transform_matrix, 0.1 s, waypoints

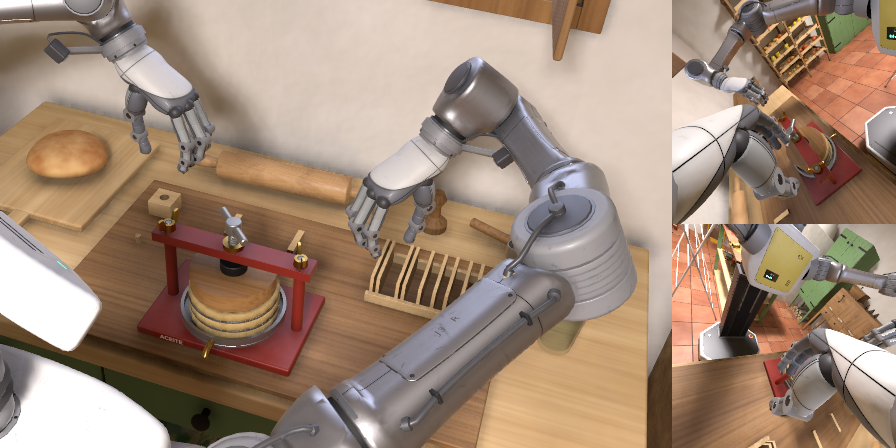R 601 -221 223, 0 0 -100, -71 70 0, 43, tips 14 21 134, 25 81 135, 6 81 135, -11 81 131. L 579 118 284, 1 -1 -100, 9 100 -1, 54, tips 13 -16 134, 25 -86 135, 6 -86 136, -11 -87 131. Base. Camera -257 -379 929, 75 21 -62, 33 -94 7
right matrix: -0.705 -0.709 -0.001 0.601 -0.709 0.705 0.003 -0.221 -0.001 0.003 -1.000 0.223; gripper: 0.043; thumb: 0.014 0.021 0.134; index: 0.025 0.081 0.135; middle: 0.006 0.081 0.135; ring: -0.011 0.081 0.131
left matrix: -0.996 0.094 0.005 0.579 0.094 0.996 -0.008 0.118 -0.006 -0.007 -1.000 0.284; gripper: 0.054; thumb: 0.013 -0.016 0.134; index: 0.025 -0.086 0.135; middle: 0.006 -0.086 0.136; ring: -0.011 -0.087 0.131
base: 0.000 0.000 0.000

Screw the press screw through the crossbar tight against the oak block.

right matrix: -0.706 -0.708 0.001 0.602 -0.708 0.706 0.002 -0.222 -0.002 0.001 -1.000 0.222; middle: 0.006 0.080 0.135
left matrix: -0.996 0.093 0.002 0.580 0.093 0.996 -0.002 0.123 -0.002 -0.001 -1.000 0.286; index: 0.026 -0.086 0.135; middle: 0.006 -0.086 0.135
